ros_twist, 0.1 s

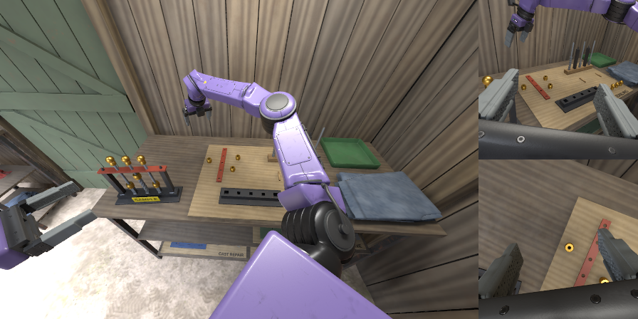R 694 -459 286, 39 -15 -91, -37 -93 0, 94. L 493 23 374, 1 -100 -7, -100 -1 -8, 94. Base. Head -50 44. Camera 104 -62 685, 46 -55 -70, -77 -64 0

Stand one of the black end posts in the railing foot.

right_twist: {linear: {x: 0.000, y: 0.000, z: 0.000}, angular: {x: 0.00, y: 0.00, z: 0.00}}
right_gripper: {position: 0.094}
left_twist: {linear: {x: 0.000, y: 0.000, z: 0.000}, angular: {x: 0.00, y: 0.00, z: 0.00}}
left_gripper: {position: 0.094}
cmd_vel: {linear: {x: 0.000, y: 0.000}, angular: {z: -0.62}}
head: {pan: 0.00, tilt: 0.00}
